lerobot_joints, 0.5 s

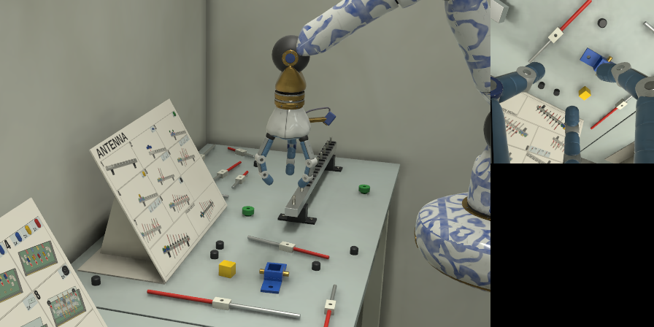R joints -16 22 -9 104 4 54 -85, 498 64 189, 0 -1 -100, 0 100 -1, 62, tips 0 -41 147, 33 19 147, -33 19 147. Torso joints 593. Base. Camera 307 1497 713, 18 -93 -33, -98 -20 2
{"j1.pos": -16.2, "j2.pos": 22.5, "j3.pos": -9.4, "j4.pos": 103.9, "j5.pos": 3.6, "j6.pos": 54.3, "j7.pos": -84.6, "grip.pos": 44, "thumb_x.pos": 0.0, "thumb_y.pos": -41.2, "thumb_z.pos": 147.1, "index_x.pos": 32.9, "index_y.pos": 18.8, "index_z.pos": 147.1, "middle_x.pos": -33.0, "middle_y.pos": 18.8, "middle_z.pos": 147.1, "t1.pos": 593.3, "forward.pos": 0.0, "left.pos": 0.0, "turn_left.pos": 0.0}

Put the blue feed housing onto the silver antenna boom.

{"j1.pos": -16.2, "j2.pos": 22.2, "j3.pos": -9.3, "j4.pos": 104.1, "j5.pos": 3.7, "j6.pos": 54.2, "j7.pos": -84.7, "grip.pos": 34, "thumb_x.pos": 0.0, "thumb_y.pos": -35.8, "thumb_z.pos": 147.2, "index_x.pos": 31.0, "index_y.pos": 17.8, "index_z.pos": 146.8, "middle_x.pos": -31.0, "middle_y.pos": 17.8, "middle_z.pos": 146.8, "t1.pos": 593.3, "forward.pos": -0.6, "left.pos": 1.2, "turn_left.pos": -0.3}
